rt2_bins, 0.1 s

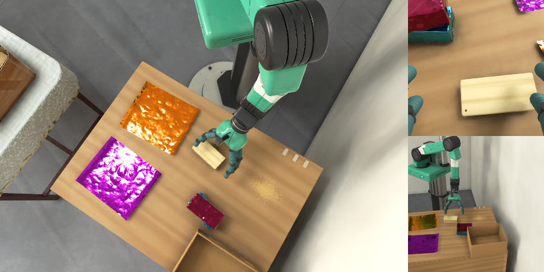R 199 460 86, 53 36 -77, 50 -87 -6, 121, tips 19 -69 147, 18 68 147, -18 69 147, -18 -69 147. Camera 254 585 1022, -4 -21 -98, -98 22 -1

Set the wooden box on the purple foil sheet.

0 130 122 128 125 128 132 10 128 128 128 128 128 128 128 128 128 128 128 128
